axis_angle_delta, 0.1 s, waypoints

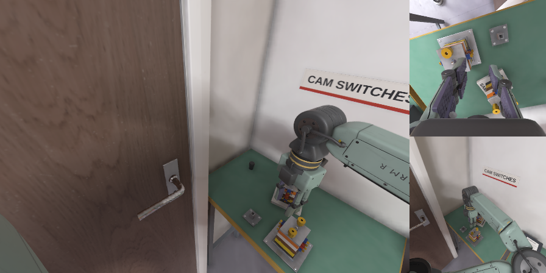R 600 15 140, -1 0 -100, 55 84 0, 38. Base. Camera 231 49 548, 70 45 -55, 54 -84 0

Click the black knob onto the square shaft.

position: 6.7 4.3 -1.0; rotation: 0.33 -0.92 -0.23 0.7
base: 0.0 0.0 0.0
